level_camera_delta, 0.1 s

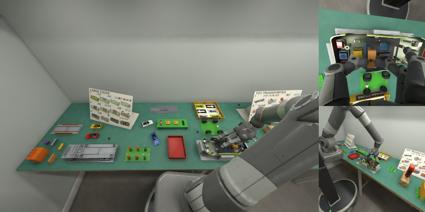R 512 709 337, -20 98 -9, -98 -20 -1, 14, tips 0 -20 158, 30 95 176, 0 17 161, -30 95 176. Base. Camera 812, 0 71 70, 100 0 0

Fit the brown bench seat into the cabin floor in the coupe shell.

R500502499502501500486t500508496i500500500m500489494r500500500 B500500500
